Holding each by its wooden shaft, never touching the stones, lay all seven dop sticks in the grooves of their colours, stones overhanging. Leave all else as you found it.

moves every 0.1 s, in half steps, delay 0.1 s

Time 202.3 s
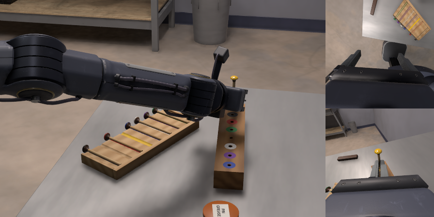C527 R538636526541540582590500456004e448583445 L465580559500600500487500401110e389504565

R494446497500498500500
R483454494492492499500
R471466488480486496500
R460478481469478492500
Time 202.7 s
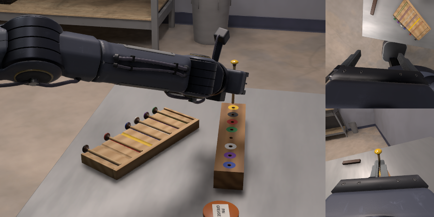C527 R536626525538543582591498459004e448573443 L465580559500600500487500401110e389504565

R451488476461472491500
R443498473453470490500
R439506472449468490500
R435510470447464490500
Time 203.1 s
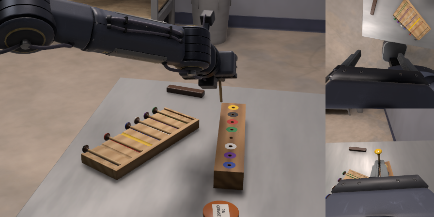C527 R526625521527564572596482480004e444558445 L465580559500600500487500401110e389504565

R433514468447464490500
R429518469447464488500
R427522471447464488500
R427524471447464488500
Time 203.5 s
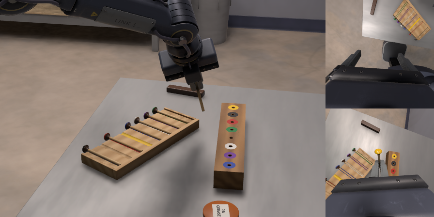C527 R513628515518585550595473513004e438545452 L465580559500600500487500401110e389504565

R427524469445464487500
R429526471445466487500
R431526473447466488500
R434526476447466490500
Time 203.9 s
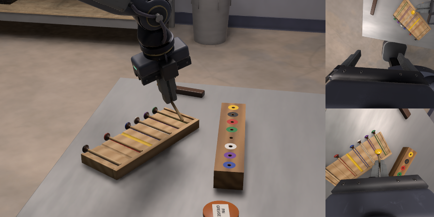C527 R498634509517597518585476546004e429536464 L465580559500600500487500401110e389504565

R436524476449466490500
R440526479453470490500
R446526481459472491500
R456524485467478492500
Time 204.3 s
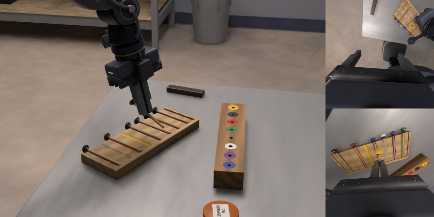C527 R486639505523597489571491570004e419534479 L465580559500600500487500401110e389504565

R463520487477486493500
R477512491488492497500
hold
hold
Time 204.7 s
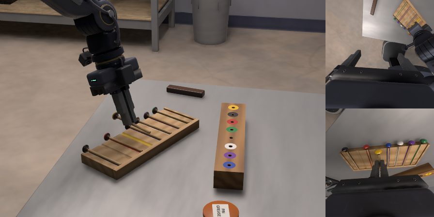C527 R480643503528593478563499578004e415535484 L465580559500600500487500401110e389504565

hold
R498514500
R498528500
R498532498500502502500
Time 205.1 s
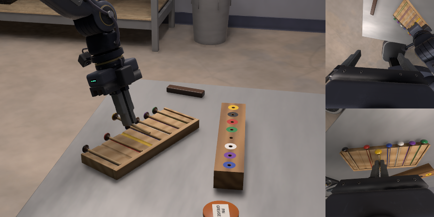C527 R480645503528593478563500578004e415537485 L465580559500600500487500401110e389504565

R498524496
R503514494
R505508493
R505502495
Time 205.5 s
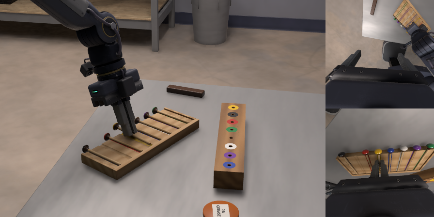C527 R481649502527594477564500577004e417539486 L465580559500600500487500401110e389504565

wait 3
R498498498500500500510
R498498498500500500509
hold
hold
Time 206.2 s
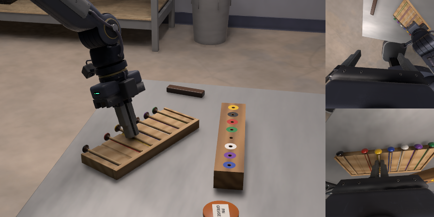C527 R481650502527594477564500577004e418539486 L465580559500600500487500401110e389504565

hold
hold
R498490498
R498476498
